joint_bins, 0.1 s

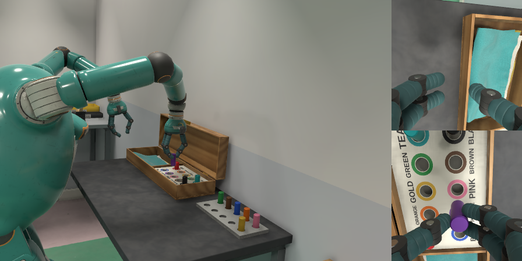R joints 121 36 -111 79 -61 64 57, 529 -45 131, 0 1 -100, -100 1 0, 10, tips 0 -14 145, 12 14 146, -12 13 147. L joints 116 89 -105 131 -95 64 65, 417 273 162, 25 0 -97, 97 -1 25, 26, tips 0 22 145, 12 -21 146, -12 -21 147. Torso joints 461. Base. Camera -85 -1286 508, 49 85 -19, 87 -48 6

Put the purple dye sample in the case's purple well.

126 122 128 124 127 127 130 0 128 128 128 128 128 128 128 128 128 128 128 128 128 128 128 128 53 128 128 128 128 128 128 128 128 128 128 128 128 128
